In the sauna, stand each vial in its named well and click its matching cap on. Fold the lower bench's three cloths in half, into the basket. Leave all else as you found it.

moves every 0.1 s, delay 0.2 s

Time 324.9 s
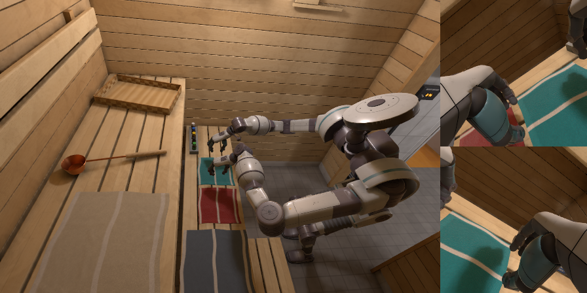C544 R525778524497600500400497496046t521525653i530592655m505591655e657747570 L527779473497600500600503503046t521475653i530408655m506408654e578711361

R500499500e503493498 L500499500e503494502
Re503494498 Le502494502
hold
R500499500e501497499 Le501497501
hold
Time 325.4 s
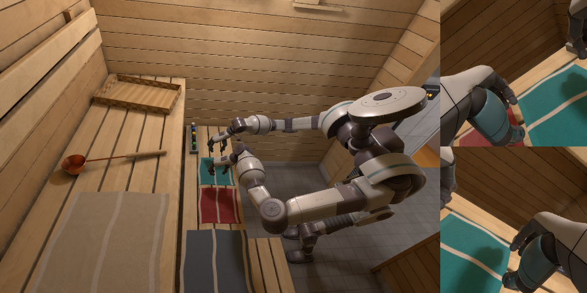C544 R525778524497600500400497496046t521525653i530592655m505591655e658744568 L528779473497600500600503503046t521475653i530408655m506408654e579708362

L499498500
hold
hold
hold
hold
Re501506494
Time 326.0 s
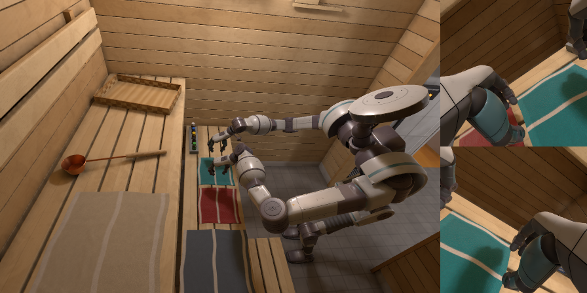C544 R525778524497600500400497496046t521525653i530592655m505591655e659744568 L528779473497600500600503503046t521475653i530408655m506408654e580707362

Re502516484
Re503523477
R500500500e502525473
Re501525472
Re500524471
Re499522470
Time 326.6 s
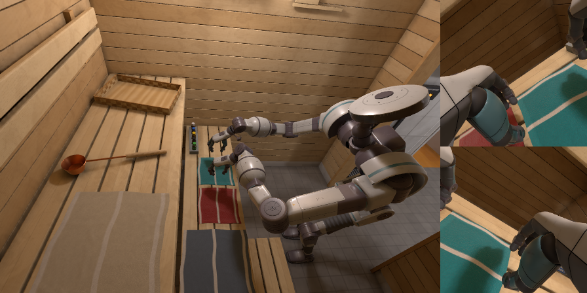C544 R525778524497600499400497496046t521525653i530592655m505591655e660754557 L528778473497600500600503503046t521475653i530408655m506408654e580707362

Re499518473
R500500500
hold
hold
hold
